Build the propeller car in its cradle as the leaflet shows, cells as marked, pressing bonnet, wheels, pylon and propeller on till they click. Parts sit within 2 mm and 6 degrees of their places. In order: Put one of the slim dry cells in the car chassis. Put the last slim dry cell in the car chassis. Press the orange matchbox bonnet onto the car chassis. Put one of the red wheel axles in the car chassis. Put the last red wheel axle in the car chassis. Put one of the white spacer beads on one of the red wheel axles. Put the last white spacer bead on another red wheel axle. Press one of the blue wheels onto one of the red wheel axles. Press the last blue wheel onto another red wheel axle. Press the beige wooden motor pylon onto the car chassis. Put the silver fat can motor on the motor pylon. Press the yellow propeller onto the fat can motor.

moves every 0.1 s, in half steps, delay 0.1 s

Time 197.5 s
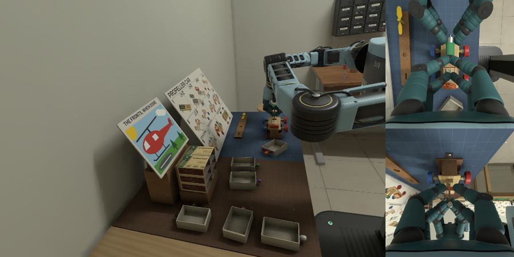C525 R575588483477568431595500469015t519484631i519515631m481514631r481486630e658557552 L569586467513591540595500468000t518505630i519494630m481496630r481507630e559552370

Rm500505500r500495501
Rm500503501r500496501 Lt500493497i500512495m500511495r500490495
Lt500496499i500507498m500506498r500495498
Lt500493497i500512495m500510495r500490496
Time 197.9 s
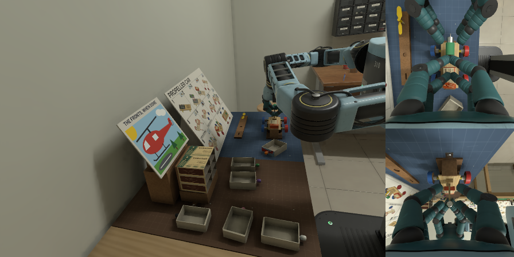C525 R575588483477568431595500469023t519480631i519520631m481519631r481481630e658557552 L569586467513591540595500468000t518505630i519494631m481496631r481507630e559552370

Lt500493498i500511496m500509496r500491497
Lt500492497i500513495m500511495r500489496
Lt500491496i500514493m500513494r500487494
Lt500493497i500511495m500509496r500491496
Lm500510495r500490496
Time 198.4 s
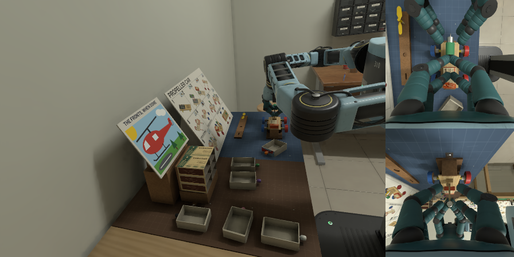C525 R575588483477568431595500469024t519480631i519520631m481520631r481480631e658557552 L569586467513591540595500468000t518505631i519494632m481496631r481508631e559552370

Lt500491496i500513494m500512494r500488495
Lt500490495i500515492m500514492r500487493
Lt500491496i500513494m500512494r500488495
Lt500490495i500515492m500514493r500487493
Lt500489495i500517492m500515492r500485493
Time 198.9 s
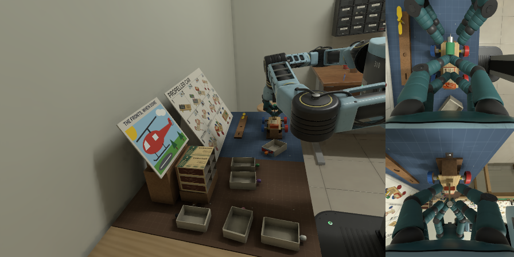C525 R575588483477568431595500469024t519480631i519520631m481520631r481480631e658557552 L569586467513591540595500468000t518505631i519494632m481496631r481507631e559552370

Lt500488494i500518490m500517491r500483491
Lt500487493i500520488m500519489r500482490
Lr500481490
Lt500493497i500511495m500510495r500490496
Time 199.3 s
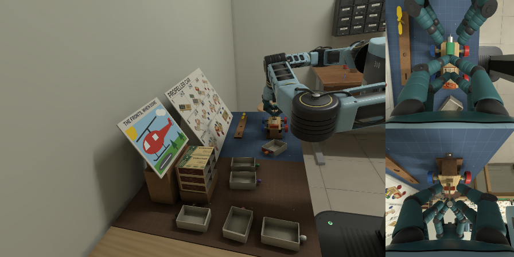C525 R575588483477568431595500469024t519480631i519520631m481520631r481480631e658557552 L569586467513591540595500468000t518505631i519494631m481496631r481507631e559552370

Lt500498499i500505498m500504498r500497499
Li500505498m500503498r500497498
Li500505497r500497498
Lt500497498
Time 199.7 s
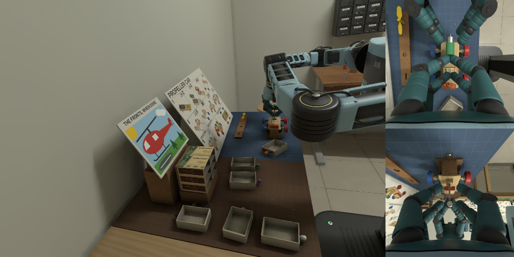C525 R575588483477568431595500469024t519480631i519520631m481520631r481480631e658557552 L569586467513591540595500468000t518506631i519494632m481495631r481508631e559552370

Li500505497
hold
Lt500498499i500504498
hold
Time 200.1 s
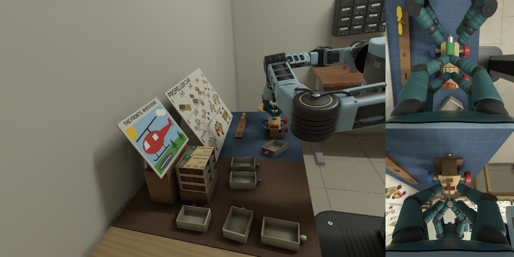C525 R575588483477568431595500469024t519480631i519520631m481520631r481480631e658557552 L569586467513591540595500468000t518506631i519493631m481495631r481508631e559552370

hold
R505480516506486498500
R505460534516468495500t500503500i500497500m500497500r500503501
R495448542530442497500t500504499i500495499m500494499r500504499e418482487
